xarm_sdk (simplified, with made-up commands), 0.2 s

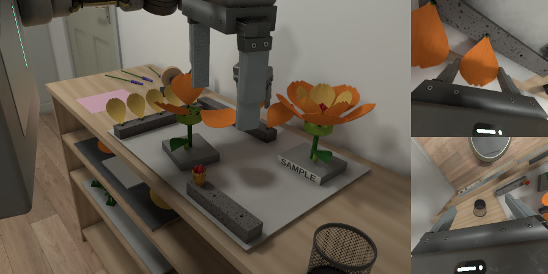R 343 -217 1243, 0 0 -100, 0 100 0, 110. L 718 345 971, 20 13 -97, -53 85 0, 81. Base. Camera 201 -524 1371, 33 82 -47, 93 -37 1
right.set_servo_cartesian([342.7, -217.4, 1242.9, 179.9, 0.1, 180.0])
right.set_gripper_position(850)
left.set_servo_cartesian([718.5, 344.9, 970.6, 179.9, 13.9, -147.8])
left.set_gripper_position(629)
base.move(0.0, 0.0, 0.0)

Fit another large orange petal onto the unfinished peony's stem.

left.set_servo_cartesian([717.9, 345.6, 972.1, 179.9, 13.9, -147.8])
left.set_gripper_position(607)
base.move(0.1, 0.0, 0.0)
